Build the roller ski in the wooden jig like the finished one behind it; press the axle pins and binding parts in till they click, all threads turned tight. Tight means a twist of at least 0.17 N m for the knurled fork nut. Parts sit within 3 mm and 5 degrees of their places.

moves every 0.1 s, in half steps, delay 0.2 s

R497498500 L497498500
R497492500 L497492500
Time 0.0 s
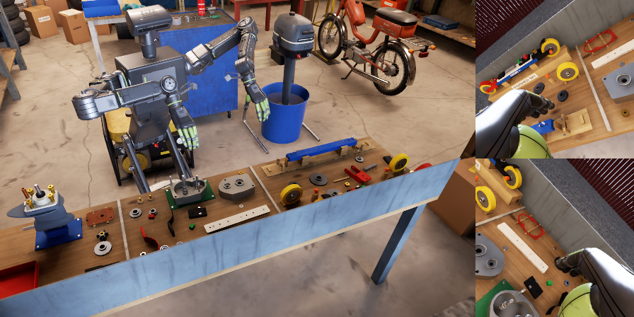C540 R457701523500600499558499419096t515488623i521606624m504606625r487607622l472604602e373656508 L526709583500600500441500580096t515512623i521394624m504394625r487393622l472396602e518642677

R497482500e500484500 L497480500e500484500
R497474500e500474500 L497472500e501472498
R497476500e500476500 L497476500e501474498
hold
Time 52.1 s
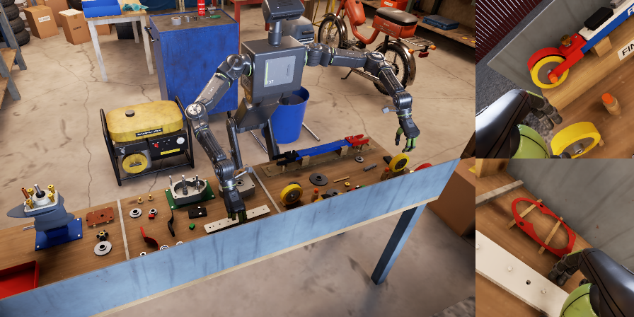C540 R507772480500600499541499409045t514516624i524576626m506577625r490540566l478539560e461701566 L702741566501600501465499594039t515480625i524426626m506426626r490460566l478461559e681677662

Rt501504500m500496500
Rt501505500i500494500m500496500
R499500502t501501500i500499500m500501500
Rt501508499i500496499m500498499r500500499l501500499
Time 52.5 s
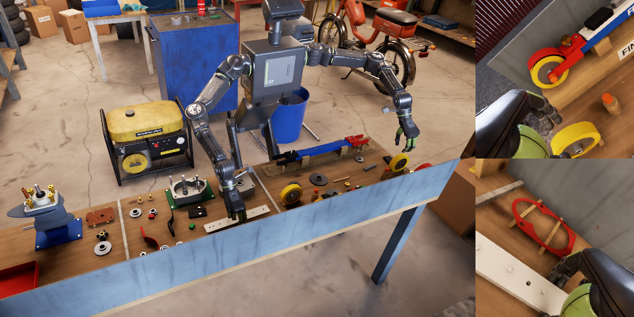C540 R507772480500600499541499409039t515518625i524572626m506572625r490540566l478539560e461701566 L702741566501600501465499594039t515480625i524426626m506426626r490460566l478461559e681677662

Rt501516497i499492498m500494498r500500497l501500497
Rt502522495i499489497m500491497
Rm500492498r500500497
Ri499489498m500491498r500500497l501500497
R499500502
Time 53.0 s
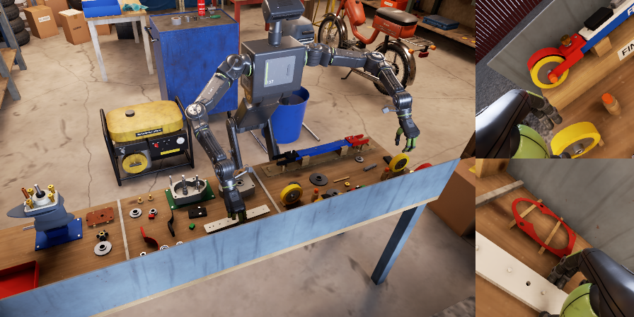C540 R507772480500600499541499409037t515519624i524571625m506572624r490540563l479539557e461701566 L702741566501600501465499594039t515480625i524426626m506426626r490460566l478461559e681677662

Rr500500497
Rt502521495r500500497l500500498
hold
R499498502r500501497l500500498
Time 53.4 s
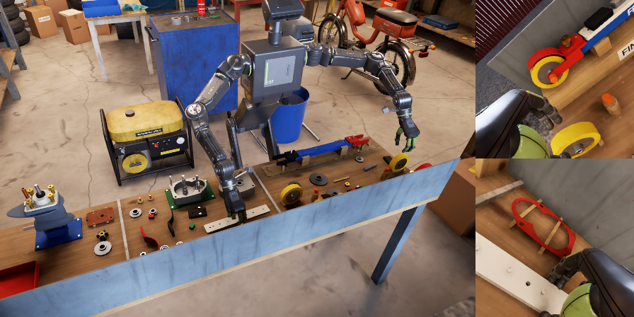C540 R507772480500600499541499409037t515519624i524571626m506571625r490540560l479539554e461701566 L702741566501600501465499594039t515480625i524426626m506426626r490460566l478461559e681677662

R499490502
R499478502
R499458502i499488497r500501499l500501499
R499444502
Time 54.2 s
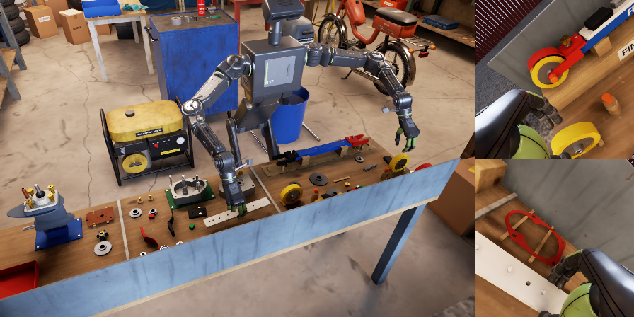C540 R507759480500600498541499409036t515520624i524571626m507572625r490541557l478541552e457696566 L702741566501600501465500594039t515480625i524426626m506426626r490460566l478461559e681677662

R499496502i498489497r500502499l500501500
hold
hold
hold
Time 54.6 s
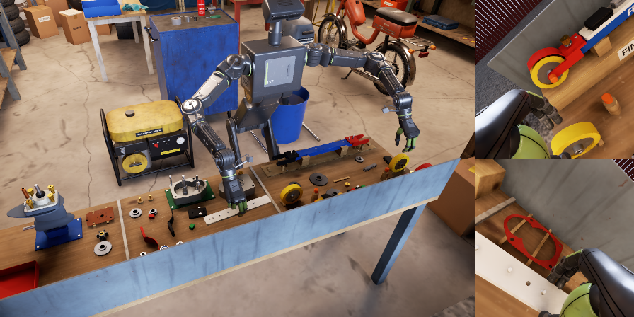C540 R507758480500600499541499409036t515520624i524571625m507572625r490543556l478542551e457695566 L702741566501600501465499594039t515480625i524426626m506426626r490460566l478461559e681677662

L508516496500498500500
L517536488
L517548485500498500500
L513548487
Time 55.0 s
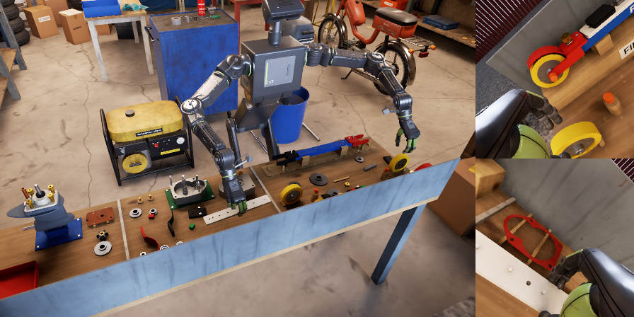C540 R507758481500600499541499409036t515520624i524571625m507572625r490543556l478542551e457695566 L704745564501600501464499593039t515480625i524426626m506426626r490460566l478461559e681679659

L506540495500498500500
L502528501
L500514503
hold
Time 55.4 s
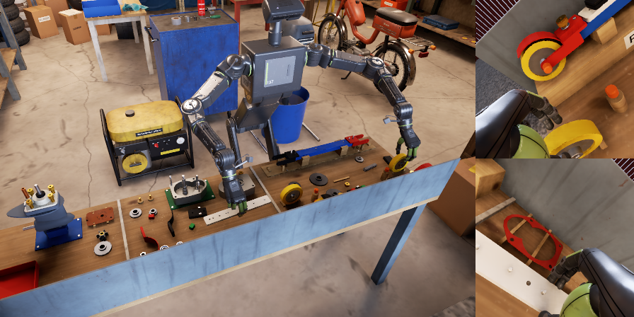C540 R507758480500600499541499409036t515520624i524571625m507572625r490543556l478542551e457695566 L706754562501600502463499593039t515480625i524426626m506426626r490460566l478461559e680683655

hold
Lt500494500i500506500m500506500
hold
L499498502i500506500m500506500
Lt500495500i500506500m500506500
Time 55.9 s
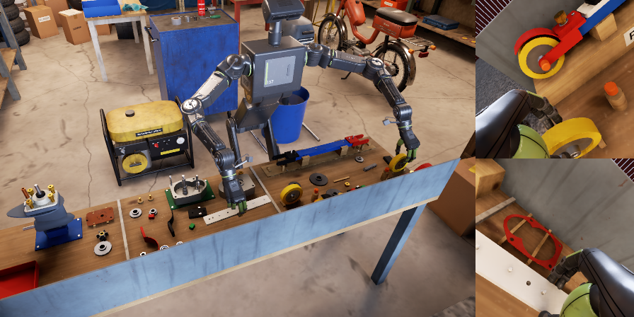C540 R507758480500600499541499409036t515520624i524571625m507572625r490543556l478542551e457695566 L706755562501600501463499593034t515478625i524429626m506429626r490460566l478461559e680683655

Lt500496500i500506500m500506500
Lt500495500i500506500m500506500
Lt500500499i500506500m500506500
Lt501494498i499503499m500503498
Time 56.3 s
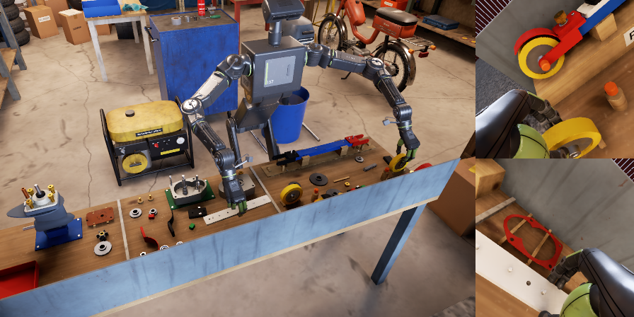C540 R507758480500600499541499409036t515520624i524571625m507572625r490543556l478542551e457695566 L706755562501600501463499593022t515473625i524436626m506436626r490460566l478461559e680683655

Lt502484496i498506498m500506497r500500497l500500498
Lt503475492i498508496m499508495
Lt502475492i498510496m499509495r500500497l501500497
Rt502520496m499490497 Li499512496m499511495r500500497
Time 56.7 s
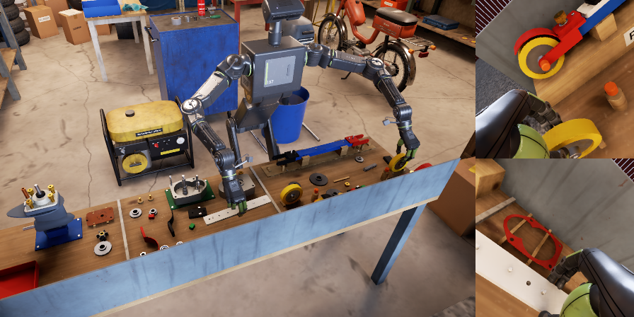C540 R507758480500600499541499409036t515520624i524571625m507572625r490543556l478542551e457695566 L706755562501600501463499593019t515472624i523437626m506438625r490460565l478460558e680683655

Lr500500497l501499498
Ll501499498
Lr500500497l500500498
Ll500500498
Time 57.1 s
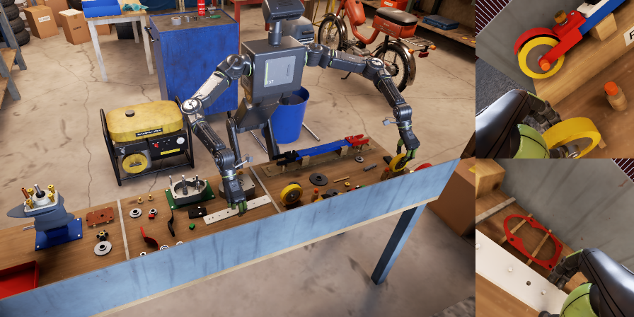C540 R507758480500600499541499409037t515519624i524571625m506571625r490543556l478542551e457695566 L706755562501600501463499593018t515471624i524437625m506437625r490460561l479460555e680683655

hold
R502496504500496500500 L499494502r500499497l500499498
R517490521500470500500 L498478503
R532482540500442500500 L495458506
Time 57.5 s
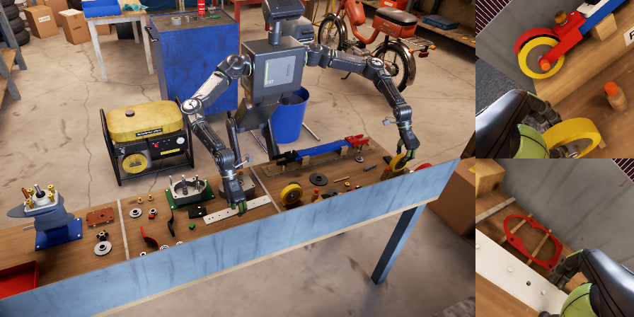C540 R507758481500600499542499409037t515519624i524571625m506571625r490543556l478542551e457695566 L706755562501600502463499593018t515471624i524437625m506437625r490460559l478460553e680683655

R546476555500430500500 L484442523r500499499l500499499
R556472566501428498500 L470438545
R559470571501426498500 L460444565
R561470572500426500500 L452456579r499498499
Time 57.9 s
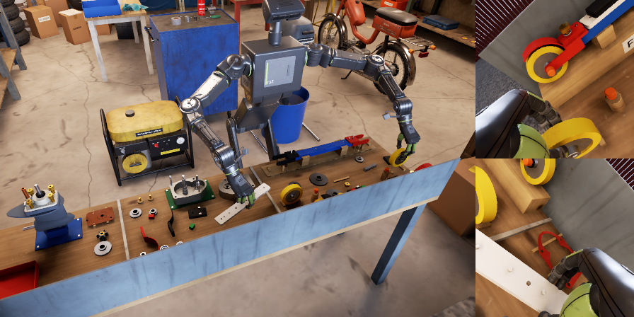C540 R517754491500600499579500438037t515519624i524571625m506571625r490543556l478542551e455695567 L703745567501600501463499593018t515471624i524438625m506437625r490458557l478458551e681679663

R561472572500426500500e522500484 L450462585
R560472569501426498500e529498479 L448466584
R560472569501426498500 L446466582
R560474569502426501500 L447468585
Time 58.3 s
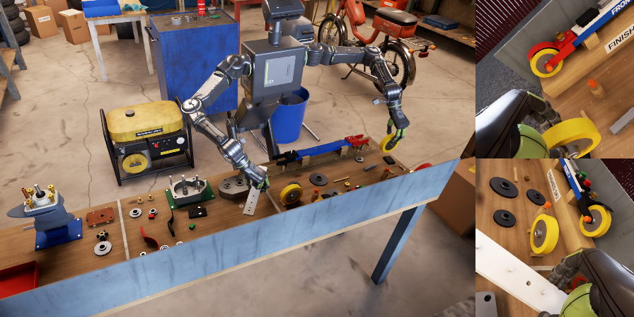C540 R530748506500600499599500488037t515519624i524571625m506571625r490543556l478542551e459695565 L693736584501600501463500593018t515471624i524438625m506437625r490457556l478458551e681674682

R559472571502428501500 L446470587
R559472571500428500500 L447478585
R559472571501428498500 L453508575
R559472568500428500500e568494471 L463540558
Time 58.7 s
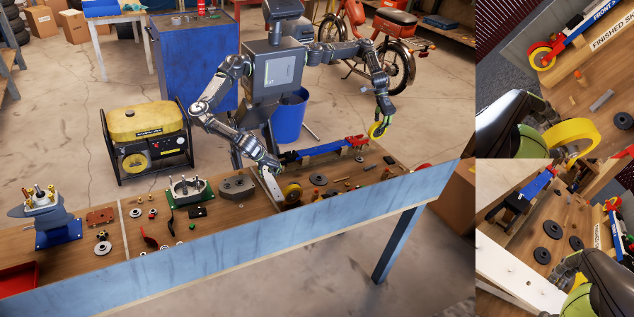C540 R543743521500600499591500542037t515519624i524571625m506571625r490543556l478542551e469696559 L681731602501600500463500593018t515471624i524438625m506437625r489457556l478458551e675671701

R559472568502428501500e575490472 L480556533e491502518
R559472568502428501500e581490474 L491552511
R559474568502428501500 L497530500
R559472568500428500500
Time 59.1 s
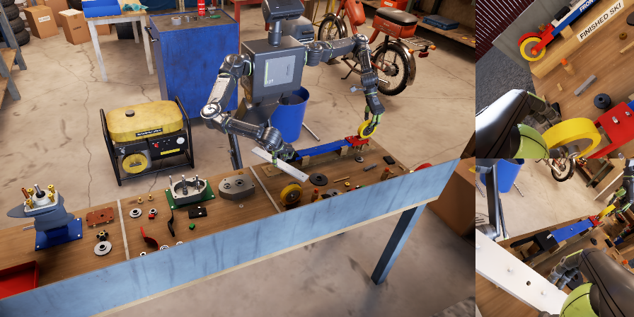C540 R556737536500600499556500583037t515519624i524571625m506571625r490543556l478542551e484694554 L677741610501600501463500593018t515471624i524438625m506437625r489457556l478458551e673671706

R557476570501428498500t501521495i499490498
R555484570501428498500e592480492
R546510561500430500500e588468494
R537536547500432500500e581466500
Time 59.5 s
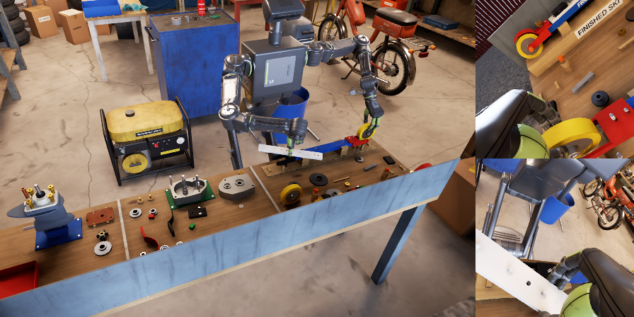C540 R569733551500600500504500600037t515519624i524571625m506571625r490543556l478542551e503692551 L677742610500600501463499593018t515471624i524438625m506437625r489457556l478458551e673671705

R520552526500448500500e563480503
R504552508500466500500e538500507
R496532502501484498500
R496510502
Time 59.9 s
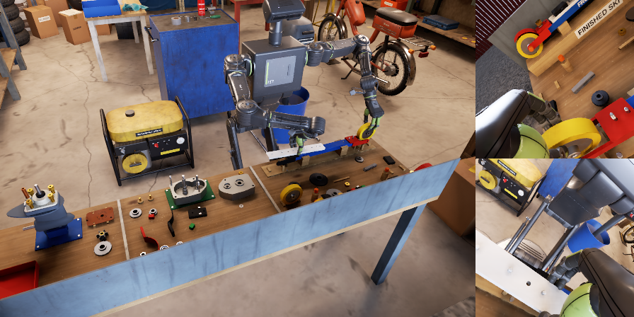C540 R575743557499600500465500594037t514519624i524571625m506571625r490543556l478542551e516688552 L677742610500600501463499593018t515471624i524438625m506437625r489457556l478458551e673671705

hold
L499498502
hold
hold
